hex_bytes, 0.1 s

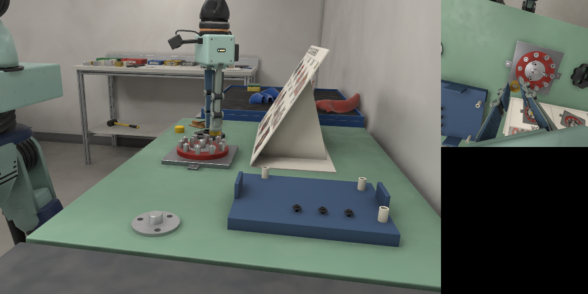R -13 179 810, 0 100 0, -32 0 95, 25. Base. Camera 1137, 1 29 96, 100 -2 0

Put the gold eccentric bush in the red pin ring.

8298E6832800800800D9E800800800
